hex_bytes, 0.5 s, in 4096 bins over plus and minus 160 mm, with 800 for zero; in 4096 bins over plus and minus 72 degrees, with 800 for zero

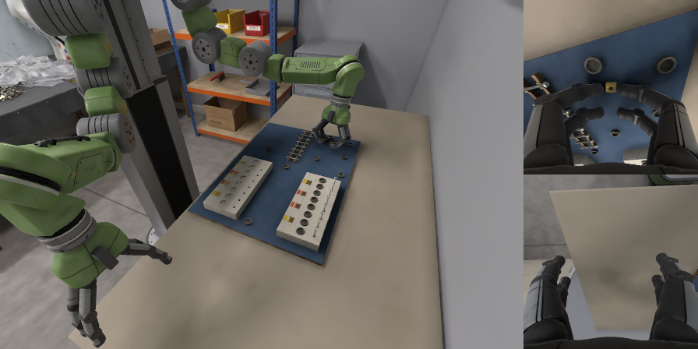R -248 425 186, 16 98 -8, 45 0 90, 126, tips 18 -74 147, 18 74 147, -18 74 147, -18 -74 147. L 229 502 734, -12 98 -13, 74 0 -67, 18, tips 18 17 131, 18 -17 131, -18 -17 130, -18 17 130. Base. Camera 516, -2 66 75, 100 3 0

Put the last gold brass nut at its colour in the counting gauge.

800800800800800800000800800800800800800800800800800800800800800800800800800EFA8007B58028008418018008418018007C67FE800800800
